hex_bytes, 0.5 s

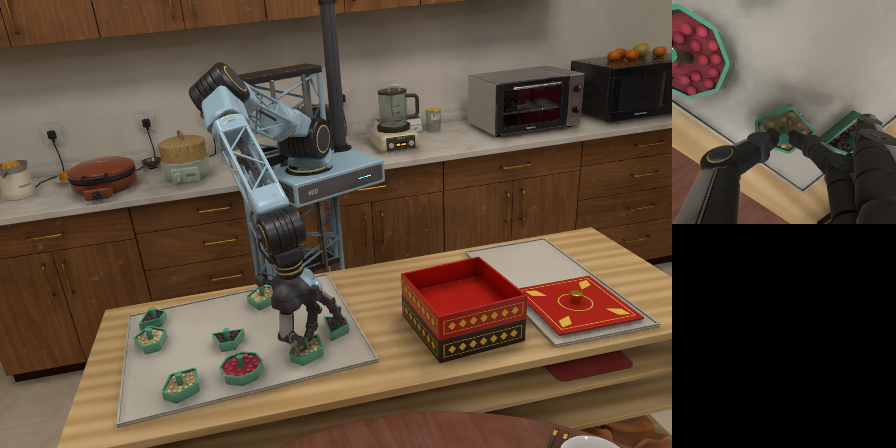R -136 726 1073, 5 99 9, 52 -10 85, 8, tips 0 -17 176, 30 103 174, 0 14 178, -30 99 174. Base. Camera 782, -3 39 92, 100 9 0

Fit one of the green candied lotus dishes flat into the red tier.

74B950400800800800FFF8008008008008008008008008008007DF80E800800800
